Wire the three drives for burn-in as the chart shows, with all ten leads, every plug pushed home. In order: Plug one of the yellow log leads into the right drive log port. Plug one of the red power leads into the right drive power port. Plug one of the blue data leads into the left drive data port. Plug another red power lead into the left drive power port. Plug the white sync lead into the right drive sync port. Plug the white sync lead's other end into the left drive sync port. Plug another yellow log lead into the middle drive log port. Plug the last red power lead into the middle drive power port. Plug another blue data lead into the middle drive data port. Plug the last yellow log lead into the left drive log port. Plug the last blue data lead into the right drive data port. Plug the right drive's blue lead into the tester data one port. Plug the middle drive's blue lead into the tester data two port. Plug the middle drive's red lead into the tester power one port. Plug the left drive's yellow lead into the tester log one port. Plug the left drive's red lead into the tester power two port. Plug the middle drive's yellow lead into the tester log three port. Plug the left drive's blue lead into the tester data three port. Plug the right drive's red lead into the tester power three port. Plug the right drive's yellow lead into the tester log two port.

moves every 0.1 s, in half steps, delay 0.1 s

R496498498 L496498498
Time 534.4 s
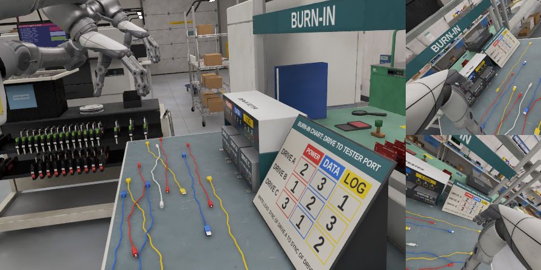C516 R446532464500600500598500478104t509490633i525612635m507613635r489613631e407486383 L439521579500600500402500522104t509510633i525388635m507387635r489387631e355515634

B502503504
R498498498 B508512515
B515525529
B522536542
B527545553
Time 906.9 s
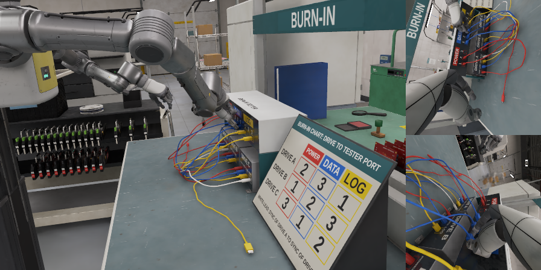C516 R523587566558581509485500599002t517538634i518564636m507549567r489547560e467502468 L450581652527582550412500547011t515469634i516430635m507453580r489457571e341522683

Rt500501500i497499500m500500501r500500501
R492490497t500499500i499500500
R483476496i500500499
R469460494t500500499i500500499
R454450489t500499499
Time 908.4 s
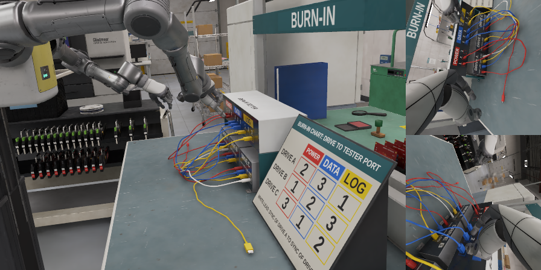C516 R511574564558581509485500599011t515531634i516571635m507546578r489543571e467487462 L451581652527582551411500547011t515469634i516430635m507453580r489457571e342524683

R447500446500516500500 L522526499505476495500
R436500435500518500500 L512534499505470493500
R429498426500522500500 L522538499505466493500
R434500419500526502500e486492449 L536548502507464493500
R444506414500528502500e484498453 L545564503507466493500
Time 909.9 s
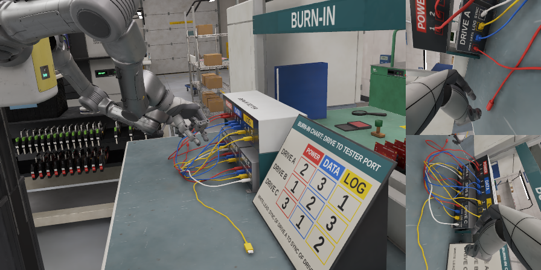C516 R492579501548582469556499583015t515529634i516573636m507547580r489544571e453487423 L472619656503575567400508497011t515469634i516430635m507453580r489457571e365567655

R485506443500520500500
R451504457498514500500e485504478
R426500468498508500500e483508478
R420500471500506500500e481512478
R435502477500506500500
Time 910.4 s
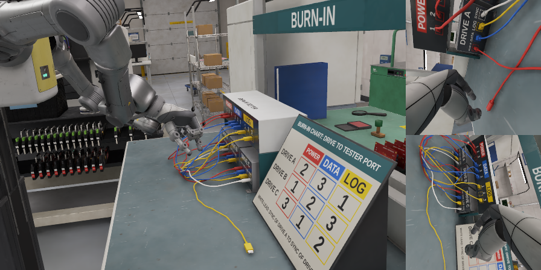C516 R485581487542582461568500573015t515529634i516573636m507547580r489544571e447488415 L472619656504575566400508497011t515469634i516430635m507453580r489457571e365567655

R468500488
R492502497
R500498502498500500500
R498498502
hold
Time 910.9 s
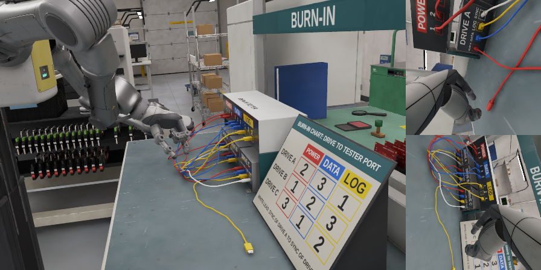C516 R477581484541582460570500571015t515529634i516573636m507547580r489544571e445490412 L472619656504575566400508497011t515469634i516430635m507453580r489457571e365566655

hold
hold
R496500500
hold
hold
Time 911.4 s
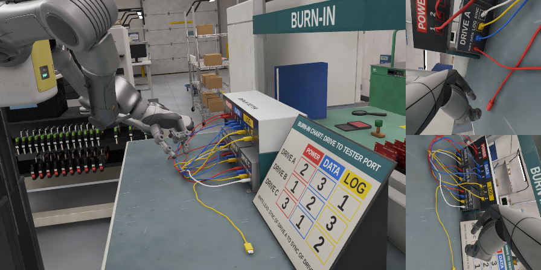C516 R476581484541582460570500571015t515529634i516573636m507547580r489544571e445490413 L471619656504575566400508497011t515469634i516430635m507453580r489457571e365566655

hold
L498510498514500500500
L498522498527502503500
L500530498532502502500
L500530498534504502500
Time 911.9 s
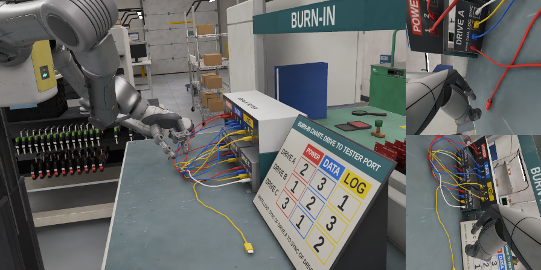C516 R476581484541582460570500571015t515529634i516573636m507547580r489544571e445490413 L471621656503568573400507498011t515469634i516430635m507453580r489457571e366568653

L498532496532504502500
L498534498527502503500
L498530500514502500500
L498524500
L498514500500500500500
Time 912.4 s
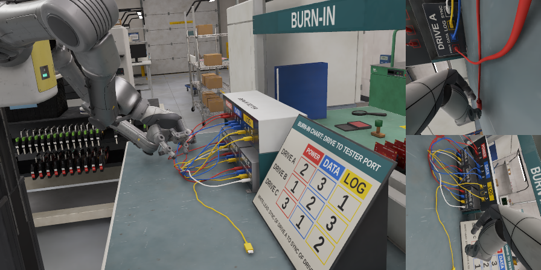C516 R476581484541582460570500571015t515529634i516573636m507547580r489544571e445490413 L472629656504548587400506502011t515469634i516430635m507453580r489457571e370572646

hold
hold
Li500501500
Lt500496500i500504500
hold
Li500504500
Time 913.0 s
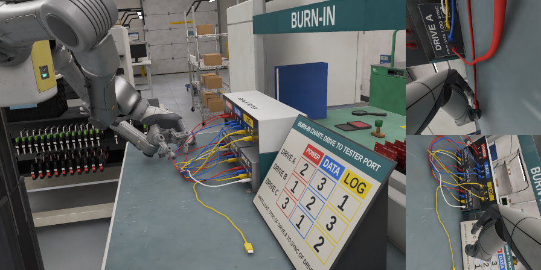C516 R476581484541582460570500571015t515529634i516573636m507547580r489544571e445490413 L472630656504548588400505502011t515469634i517431635m507453580r489457571e371573645

Lt501495500i501505500
Lt501494500
L498504500i500505500
Lt501492499i500505500
Lt501491499i500505500
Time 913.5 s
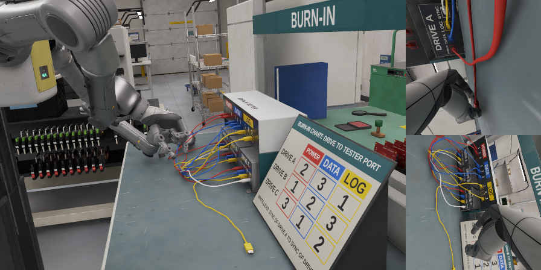C516 R476581484541582460570500571015t515529634i516573636m507547580r489544571e445490413 L472630656504548588400505501006t515468635i517437636m507453580r489457571e371573645

Li501505500
Lt501494499i500502500
Lt501488496i501507497m500500499r500500499
Lt502482494i502513494m500500497r500500497
Lt503477492i503517492m500500496
